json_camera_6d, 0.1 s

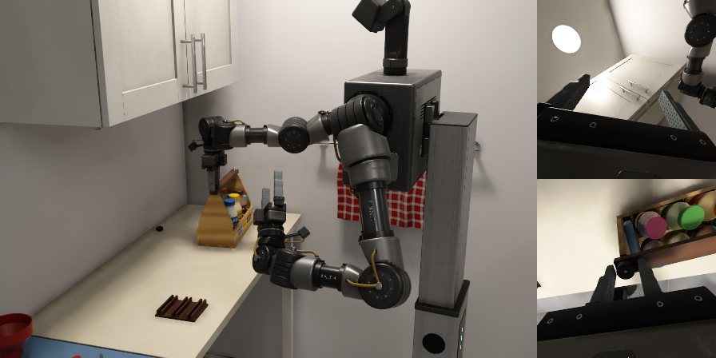R -189 23 2071, 1 96 28, 25 -27 93, 36. L 9 14 1555, 1 -91 41, -26 39 88, 110. Base. Camera 824, -1 -96 -28
{"right": {"position": [-0.189, 0.023, 2.071], "rotation": [-0.969, -0.061, 0.240, 0.248, -0.274, 0.929], "gripper": 0.036}, "left": {"position": [0.009, 0.014, 1.555], "rotation": [0.966, 0.114, 0.233, -0.259, 0.389, 0.884], "gripper": 0.110}, "base": [0.000, 0.000, 0.000]}

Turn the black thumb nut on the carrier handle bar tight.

{"right": {"position": [-0.189, 0.024, 2.070], "rotation": [-0.975, -0.054, 0.216, 0.222, -0.275, 0.935], "gripper": 0.036}, "left": {"position": [0.009, 0.014, 1.555], "rotation": [0.966, 0.114, 0.233, -0.259, 0.389, 0.884], "gripper": 0.110}, "base": [0.000, 0.000, 0.001]}
